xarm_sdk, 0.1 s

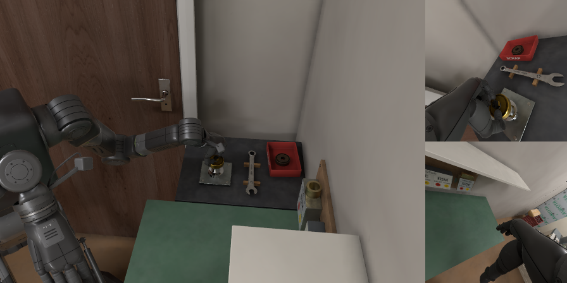R 427 82 378, 0 0 -100, 100 0 0, 96, tips 15 -12 123, 21 106 124, 4 106 125, -13 107 122, -28 104 102. L 91 643 74, 2 1 -100, 30 -95 0, 15, tips 17 -26 106, 17 -68 108, 6 -44 74, -10 -40 66, -22 -39 59. Base. Camera 884 71 1059, -60 42 -68, 57 82 0
right.set_servo_cartesian([427.3, 82.4, 377.8, -179.9, 0.2, 90.0])
right.set_gripper_position(850)
right.move_thumb(14.9, -12.0, 123.1)
right.move_index(21.1, 105.6, 124.2)
right.move_middle(3.9, 106.3, 125.3)
right.move_ring(-12.5, 106.7, 121.6)
right.move_little(-28.2, 104.3, 102.2)
left.set_servo_cartesian([90.8, 642.8, 74.5, -179.8, -1.0, 17.4])
left.set_gripper_position(129)
left.move_thumb(17.0, -26.1, 106.2)
left.move_index(17.3, -67.6, 107.7)
left.move_middle(6.4, -43.7, 73.8)
left.move_ring(-10.1, -40.3, 66.0)
left.move_little(-21.6, -39.3, 59.2)
base.move(0.0, 0.0, 0.0)

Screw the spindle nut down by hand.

right.set_servo_cartesian([427.6, 82.4, 377.7, -179.8, 0.2, 90.0])
left.set_servo_cartesian([91.3, 643.3, 74.1, -180.1, -0.6, 39.9])
left.set_gripper_position(74)
left.move_thumb(17.0, -31.1, 106.2)
left.move_index(17.3, -62.6, 107.7)
left.move_middle(6.4, -43.8, 74.0)
left.move_ring(-10.1, -39.5, 65.6)
left.move_little(-20.8, -38.8, 59.3)
